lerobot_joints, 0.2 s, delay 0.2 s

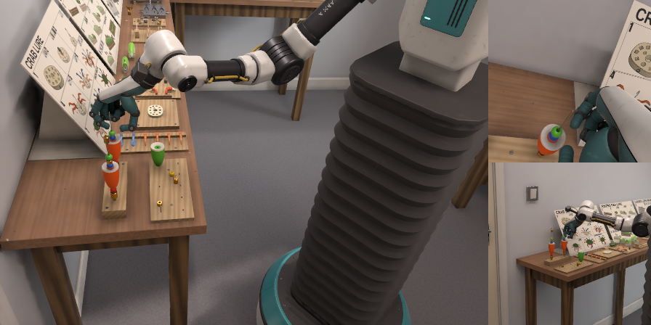R joints 22 25 81 3 -70 57, 552 -464 131, 21 15 -97, 57 -82 0, 12, tips 17 28 106, 17 67 107, 6 44 74, -10 40 66, -22 39 59. Torso joints 449. Base. Camera 949 247 691, -61 -49 -62, -69 72 10
{"j1.pos": 21.7, "j2.pos": 25.1, "j3.pos": 80.6, "j4.pos": 2.6, "j5.pos": -69.7, "j6.pos": 57.4, "grip.pos": 13, "thumb_x.pos": 17.3, "thumb_y.pos": 28.0, "thumb_z.pos": 105.9, "index_x.pos": 17.5, "index_y.pos": 66.6, "index_z.pos": 107.3, "middle_x.pos": 6.4, "middle_y.pos": 43.6, "middle_z.pos": 74.1, "ring_x.pos": -9.8, "ring_y.pos": 40.0, "ring_z.pos": 65.9, "little_x.pos": -21.6, "little_y.pos": 38.7, "little_z.pos": 59.1, "t1.pos": 449.2, "forward.pos": 0.0, "left.pos": 0.0, "turn_left.pos": 0.0}

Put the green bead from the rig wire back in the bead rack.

{"j1.pos": 23.3, "j2.pos": 23.0, "j3.pos": 78.0, "j4.pos": 0.3, "j5.pos": -68.3, "j6.pos": 57.1, "grip.pos": 13, "thumb_x.pos": 17.2, "thumb_y.pos": 28.0, "thumb_z.pos": 105.9, "index_x.pos": 17.5, "index_y.pos": 66.6, "index_z.pos": 107.2, "middle_x.pos": 6.4, "middle_y.pos": 43.7, "middle_z.pos": 73.6, "ring_x.pos": -9.9, "ring_y.pos": 39.9, "ring_z.pos": 65.9, "little_x.pos": -21.4, "little_y.pos": 38.7, "little_z.pos": 59.1, "t1.pos": 449.2, "forward.pos": 0.2, "left.pos": 0.1, "turn_left.pos": 0.0}
